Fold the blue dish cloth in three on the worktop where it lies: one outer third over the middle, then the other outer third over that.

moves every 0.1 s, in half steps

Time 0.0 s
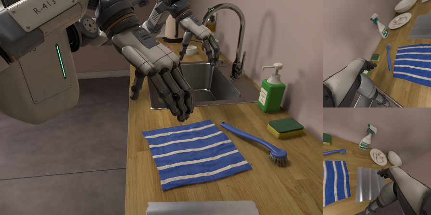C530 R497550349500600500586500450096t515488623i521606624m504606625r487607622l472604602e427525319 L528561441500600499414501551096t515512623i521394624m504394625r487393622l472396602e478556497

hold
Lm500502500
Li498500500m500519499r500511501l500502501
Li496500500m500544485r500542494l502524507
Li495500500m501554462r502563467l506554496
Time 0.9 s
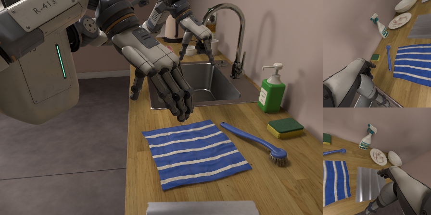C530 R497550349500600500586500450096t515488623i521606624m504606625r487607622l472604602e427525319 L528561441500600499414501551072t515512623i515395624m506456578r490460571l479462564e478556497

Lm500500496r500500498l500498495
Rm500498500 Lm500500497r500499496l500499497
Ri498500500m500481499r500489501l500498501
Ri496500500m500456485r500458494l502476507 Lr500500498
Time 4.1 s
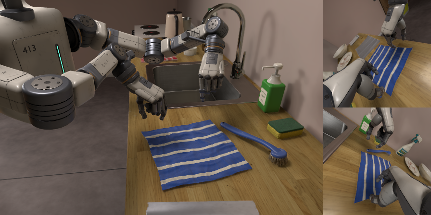C530 R490596409500600500598500482025t515519625i515575625m506544574r490540566l478539560e448547345 L534587425500600500529500596025t515481624i516426625m506456575r490460566l479461559e490564475

R497544526e501542522 L505546489500532500500e511494479
R498534518500498500500e498538518 L508566487500526500500
R499520510e497526510 L506568487500522500500
L503552492500516500500
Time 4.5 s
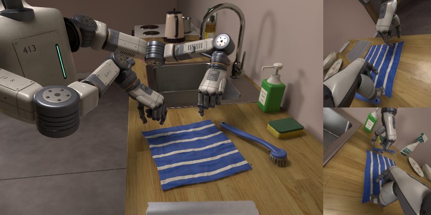C530 R490603412500600500599500484025t515519625i515575625m506544574r490540566l478539560e448555349 L535600423499600500547500588025t515481624i516426625m506456575r490460566l479461559e492565469

L502532496500510498500
R500500500
L500502500
hold
Rt500502500i500499500 Lt500499500
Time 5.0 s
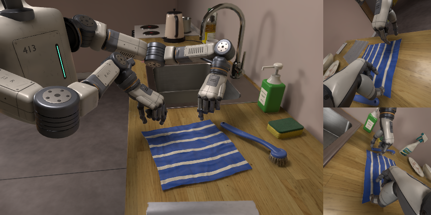C530 R490603412500600500599500484024t515519625i515575625m506544574r490540566l478539560e447555349 L535603423500600500549500587025t515481624i516426625m506456575r490460566l479461559e492566468

R496504500t500505499i500496499r500500499 L504504502t501497500i500502500m500500499
R492510501t501509499i501492499m500500497r500500497l500500498e494518499 L507510507t501491499i500508499m500500498r500500498l500500499
R488522501t500503500i500497500m500500499r500500499l501500500e490534501 L511518509t501497500i500502500m500500499r499500500l500500501
R484530500t500497501i500502501m500500501r500500501e486542500 L515528512t500492499i500508499m500500498r500500498l500500499
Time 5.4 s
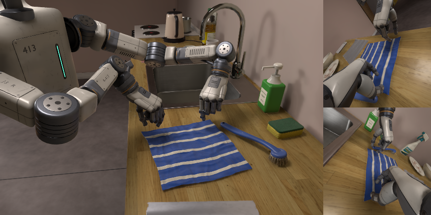C530 R488606412500600500599500483016t515525624i516570625m506543573r490540565l479539559e446559349 L537606424500600500549500587017t516475624i516430625m506456573r490460565l479461559e492565467

R486536500l500500501e482548502 L513536512t499504501i499497501m500500501r500500501l500500501
R494540501t500497500e479548504 L507540507
R498536500e481540504 L502536502
R500524500e486528502 L500526498t500502500i500499500
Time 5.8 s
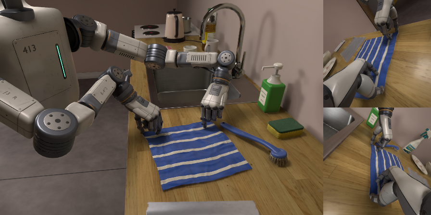C530 R486614412500600500599500483021t515522624i516573626m506543574r490540566l478539560e442568350 L539614426500600500549500587021t515478625i515428626m506457574r490460566l479461560e492566465

R502514500e492518503 L500514498
R500506500 L500506500500500500500
Ri499500500
Li500498500
hold
R500508500
R500512500
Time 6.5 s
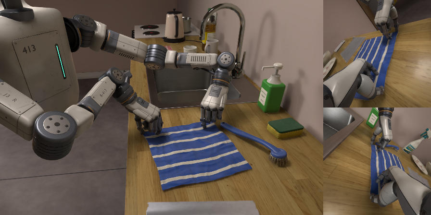C530 R487614412501600500599499484021t514521624i515572625m506543574r490540566l478539560e441570350 L539614425500600500549500587021t515479624i515428625m506456574r490460566l479461560e492567465

R500514498 Lt501499500
Li499498501
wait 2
Rt501502500i500499500 L500508500t501498500i500499501
R500514498t501504500i501497500 L500510498t500496499i500503499
R502514498t501509498i501491498m500500498r500500498l501500498 L500514498t500491498i501508498m500500498r500500498l500500498
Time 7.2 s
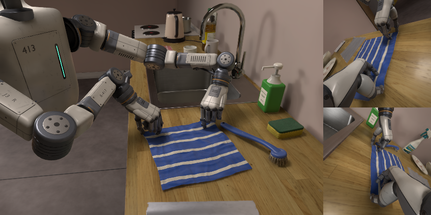C530 R487614412501600500599499484021t514521624i515571625m506543574r490540566l478539560e441571350 L538614425500600499549501587017t515476624i515431625m506457574r490460566l479461560e492567465

R504514499t502517496i502484496m500500497r500500497 L498514498t501486497i502514497m500500497r500500497l501500497
R506514499t502521494i503480494m500500497l501500497 L498512500t501482496i502518496m500500497r500500497
R504512499t502516496m500500497r500500497 L500510500t501485496i502515496m500500497r500500497l501499497
R502510500i502488497m500500497r500500497l501500497 L500510500t501489497i502513496m500500497r500500497
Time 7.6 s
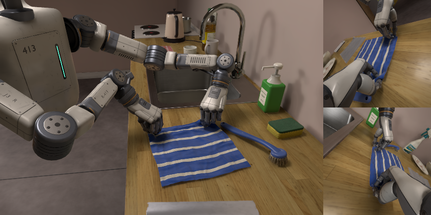C530 R488615412501600500599499483000t516541620i517556621m506543570r490540562l479539556e441571351 L538615424500600499549501587000t516459620i517445622m506456570r490460562l479460556e492568465

R502506498t501505499i501491498m500500497r500500497 L500508500m500500497r500500497l500500498
R502508498t501506499i501491498m500500497r500500497l500500498 L500506500t500492498i501510497m500500497r500500497l500500498
R504508499t501508498i501489497m500500497r500500497l500500498 L498508498t500490497i501511496m500500497l500500498
Rt501510497m500500497l500500498 L498508498m500500497r500499497l500499498
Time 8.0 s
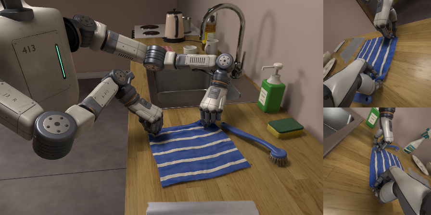C530 R489615412501600500599499484000t516540621i517554622m506543566r491540559l479539554e441570351 L537615423500600499549500587000t516460621i517446622m506456566r490460559l479460553e492568465

R504510499t501511497i502488496m500500497r499501498l500501498 L498508498t501488496i502512496m500500497l500499498
R506510497t501512496i502488495m500501498 L499508496m500499498
Rt501513496i502487495l500501499 L499508496t501487495i502513495r500499499l500499499
R504510497m500501499r500502499l500501499 L499508496t501486495m500499499
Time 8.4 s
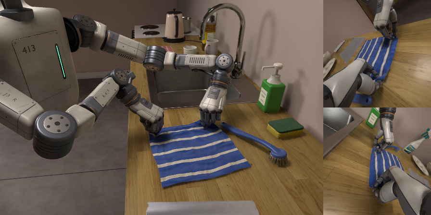C530 R490615412501600500599499484000t516539622i517554623m506544563r490541557l479541552e442570351 L537615423500600500549500587000t516461622i517447623m507455563r490459557l478459551e491568465

R506510497m500501499 L499510496i502513495r499498499
R506510497t501514495i502486494l500501499 L499508496t501485495
Rr500501499
R502508496 L498506498i502514494
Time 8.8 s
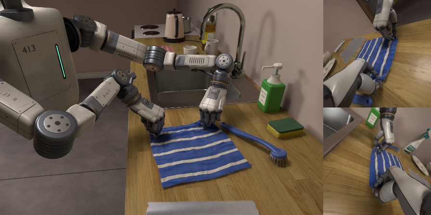C530 R490615412500600500599500484000t516539622i517553623m506545562r490543556l478542551e442570351 L537614422501600500549500587000t516461622i517447623m507455563r490457556l478458551e491568465

R502504496 L498504500t501484494
R502500498 L500498500i503515494
R500488498 L500488500
R500476500t502514495 L500476500
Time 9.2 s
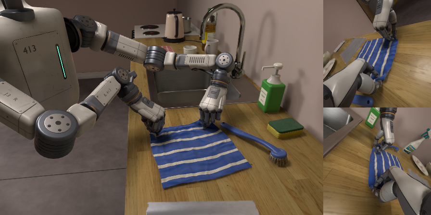C530 R491613412500600500599500483000t516540622i516554624m506545562r490543556l478542551e442570351 L537613422500600500549500587000t517461623i518447624m507455563r490457556l478458551e491568465

R500480500i503485494 L500480502t501483494i502516493
hold
Rt502515494 L500500500
Ri502484493 Lt499482493
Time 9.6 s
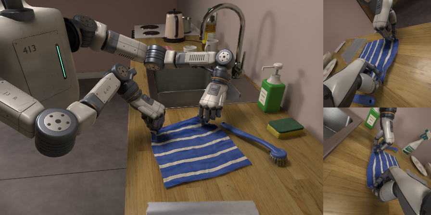C530 R491611412500600500599500483000t517540622i518554624m506545562r490543556l478542551e442569351 L537611422500600500549500587000t515459623i525449624m507455563r490457556l478458551e492568465

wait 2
Rt501516494
Lt505488495
hold
Ri502483493
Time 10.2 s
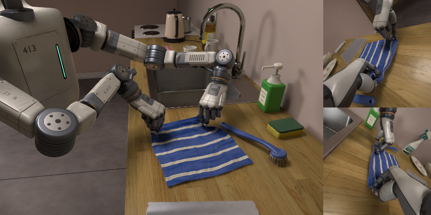C530 R491611412500600500599500483000t517540623i518554624m506545562r490543556l478542551e442569351 L537611422500600500549500587000t511453621i525452623m507455563r490457556l478458551e492567465

Rt501516494 Li495511495
R502492496504504500500i499483492 L500492496502496500500
R505478489510508503500t502515494i494487493 L501480490504490500500i496512494
R509464477515514506500e503476476 L504466484506484501500t509489496i499514493
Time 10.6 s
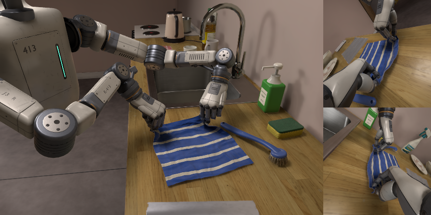C530 R491609411499600504598502481000t510544621i520551624m506545562r490543556l478542551e442568350 L537609421500600501546499589000t508453620i521451623m507455563r490457556l478458551e492567465

R512454469519520508500i500485492e504464466 L505456478508480501500
R515452460523522511500e495474461 L508452471510480501500
R516454450527522511500 L509452463510480501500
R517464440527520511500i503484493 L512462453512480501500i502515493
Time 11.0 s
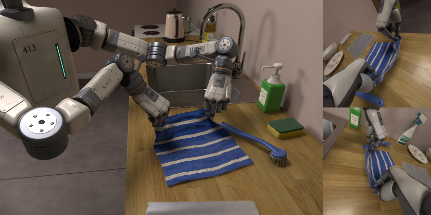C530 R494599403494597521593513467000t508544621i517552624m506545562r490543556l478542551e441563341 L538599415498600508532493594000t506453620i518451623m507455563r490457556l478458551e494564462

R520478432523518513500 L513474447512480501500
R523498428519518512500 L515492443508482499500t511488496
R521516428515516510500i503483492 L517510444506484499500
R515536443503516506500t509514495 L514528451504484499500
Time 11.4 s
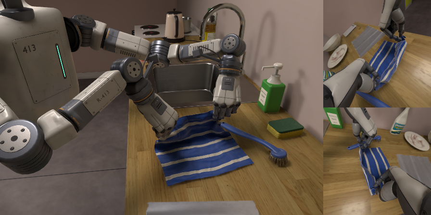C530 R498597388489592537587527458000t508544621i518551624m506545562r490543556l478542551e435564333 L541597403496599515519486597000t505454620i518451624m507455563r490457556l478458551e496560452

R508552467490516503500 L510542465499484496500
R501554492478514499500 L506550487495486495500
R495544509472508495500 L501548504490490497500
R494530515475504493500 L498540514488494497500
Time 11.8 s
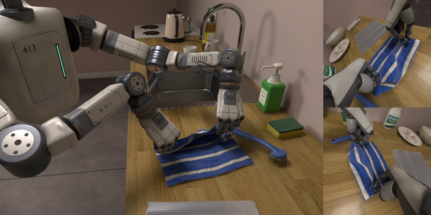C530 R499608384493596526582520447000t509544621i519550624m506545562r490543556l478542551e435567335 L543606399496599511509489599000t505454620i518451624m507455563r490457556l478458551e494565451

R494520515482502496500 L498528516490498497500
R497510510490500497500 L499516510494500497500
hold
hold
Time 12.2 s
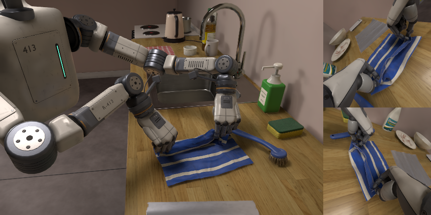C530 R498611386495598517582513445000t509544621i519550624m506545562r490543556l478542551e436568338 L542611401498600507508493599000t505454620i518451624m507455563r490457556l478458551e493569455

R500500500
L500500502
hold
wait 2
R500490504 L500492504
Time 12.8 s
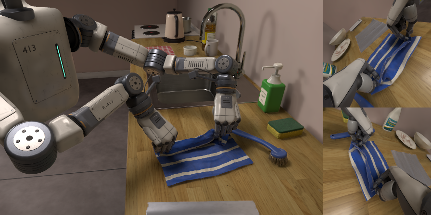C530 R498611386495598517582514445000t509544621i519550624m506545562r490543556l478542551e436568338 L542610401498600507508493599000t505454620i518451624m507455563r490457556l478458551e493569455

R499478510502500502500 L501482510502500500500
R498468520504500502500e513484506 L500472518504500500500
R495466528506500501500e515482508 L499470524504500502500
R494466535506500501500e516488516 L496474532504500502500
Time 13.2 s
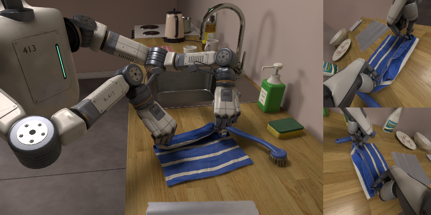C530 R498606389494598519582515445000t509544621i519550624m506545562r490543556l478542551e439565339 L542606404498600509508492599000t505454620i518451624m507455563r490457556l478458551e493567458

R493472541506500503500 L495476538506500501500
R495480542508500503500 L497484540506500503500
R500488532512500503500 L502490534506500503500
R508502499514500504500 L511502507508500503500
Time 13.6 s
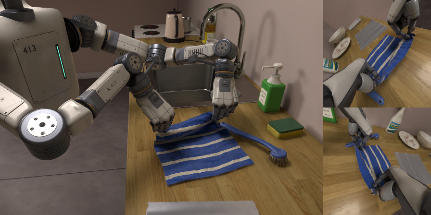C530 R497600398493596526582521446000t509544621i519550624m506545562r490543556l478542551e442565344 L542601413496599513508488599000t505454620i518451624m507455563r490457556l478458551e493565462

R516516468514500504500 L521514478508500503500
R520528454510500503500 L523522462
R517534458 L519526464502500498500
R512534467 L514528471
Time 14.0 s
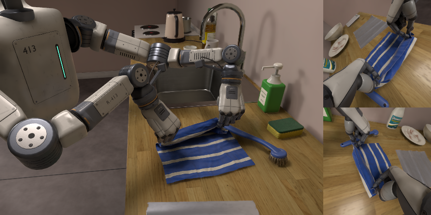C530 R500605391490594533581526448000t509544621i519550624m506545562r490543556l478542551e438567339 L546606407495599516508484598000t505454620i518451624m507455563r490457556l478458551e496563453

R509534475498500500500 L511528477
R506528483494500497500 L506524483
R503520490494500497500 L503518490500500500500
R500512496496500498500 L501510494
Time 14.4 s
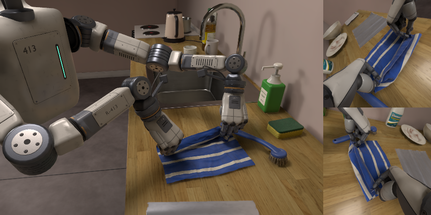C530 R502611387491595530582524447000t509544621i519550624m506545562r490543556l478542551e436569338 L547610404495598517508484598000t505454620i518451624m507455563r490457556l478458551e496562447

R500504498498500500500 L500502498
hold
hold
hold
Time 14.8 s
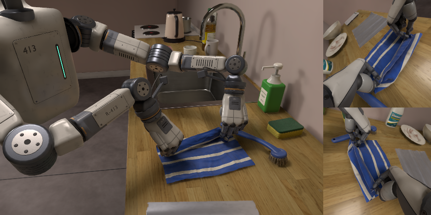C530 R502612386492595529582523447000t509544621i519550624m506545562r490543556l478542551e436569338 L547611403495598517508484598000t505454620i518451624m507455563r490457556l478458551e496562447

R500498496 L502498496
R501494494t507505498i499494496m500499503r500499502l500499501 L503494492t511497499i501506496m500501503r500501502l500500501
Rt506488502i497511501m500498507r500498506l501498505 L501496492t510514503i499488501m500501506r500501503l501502505
R500496496t506477503i496523502m500500508r500497507l501498507 L501496494t509526504i497476502m500502508r500502508
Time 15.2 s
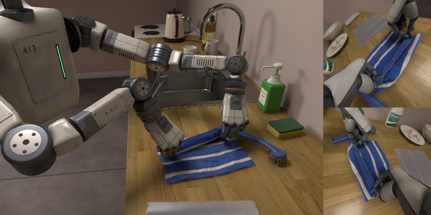C530 R502611386492595529582523447000t511538622i517555624m506543568r490541560l479540554e436569337 L548610402495598517508484598000t509461622i517446623m507456567r490459559l478460554e496561446

R506484487t508475503i497524502m500499504r500499507l501499506 L506488481t510528505i497473503m500501508r500501505l501502506
R509466475t502485501m500500502 L510474467m500501504
R507442477i499504500m500500502r500500502l500500502e508466485 L508448469t501505500i500495500m500500502r500500502
R502426486500498500500t500499500m500500504r500500502e512456485 L505426476500498498500m500499502r500500502l500500502
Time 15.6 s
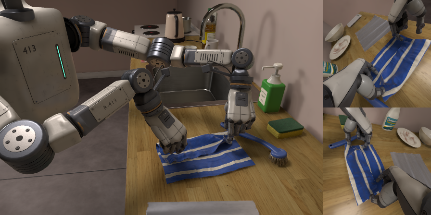C530 R503601381492595529582523447025t515519624i515575625m506544572r490540565l479539559e436565335 L549602396495599517508484598025t516481625i515424626m507457573r490460564l479461559e497555440

R503440490498488498500i500499500e506468487 L508434481498488498500i500501500r500500502
R505468489497478496500 L513456479496478498500r500500502
R507484489495470493500 L513476477495470495500
R507492491495466493500 L513490477495466495500
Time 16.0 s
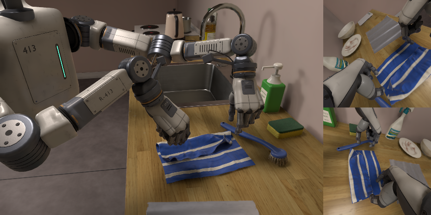C530 R504594379490596524591519462024t515519624i515574625m507543574r490540566l479539559e436560332 L552593391495599513490487599025t515481624i515425626m507456575r490460566l478461560e498553440

R505496491495466493500 L515500478493466495500
R506498487495468493500 L515504474493466495500
R506500487495466493500 L515508474493464495500
R507500489497466494500 L515508474493466493500
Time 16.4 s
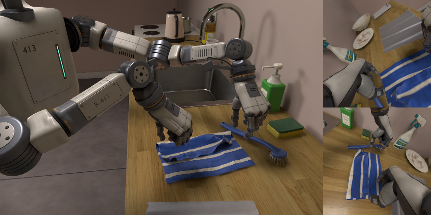C530 R505594376490598518598513486024t515519624i515574625m507543574r490540566l479539559e434559329 L555594386496600506464493593025t515481624i515425626m507456575r490460566l478461560e497557441

R508502487497466494500 L515512478495466493500
R506502487495466491500 L513516477495466495500e495516505
R506504487495466491500 L513524475495468495500
R508504487495468493500 L513532479495472495500
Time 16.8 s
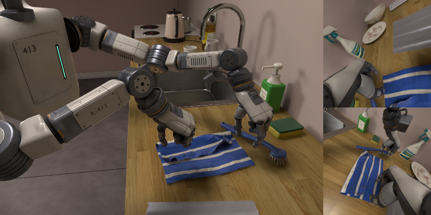C530 R507595373491599512599507511024t515519624i515574625m507543574r490540566l479539559e432559326 L558598380499600502442498582025t515481624i515425626m507456575r490460566l478461560e496561442

R508506487495468493500 L508538485496480498500
R506506487495466493500 L505538491496486498500
R503508488495466493500 L503524494
R505508489495466493500
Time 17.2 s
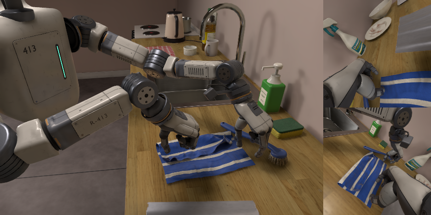C530 R508596370494600506593503536024t515519624i515574625m507543574r490540566l479539559e431559325 L559605378500600500435500576025t515481624i515425626m507456575r490460566l478461560e494565441

R505508491495466493500
R505512491495466493500 L500500502
R505524489495468493500
R506534485497472494500
